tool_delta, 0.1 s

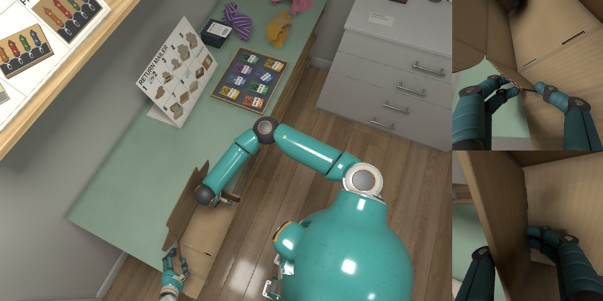R -95 1167 363, 11 95 30, -40 32 -86, 4, tips 0 -15 144, 12 6 141, -12 6 142. L -237 1155 113, 3 64 77, 60 60 -53, 29, tips 0 20 142, 12 -31 145, -12 -21 144. Base. Camera 2032, -5 90 44, 100 5 0

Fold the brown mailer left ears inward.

R500502509500500500496t500521490i500495499m500493498 L519498513501494515471t500486496i500523496m500510498 B500500500
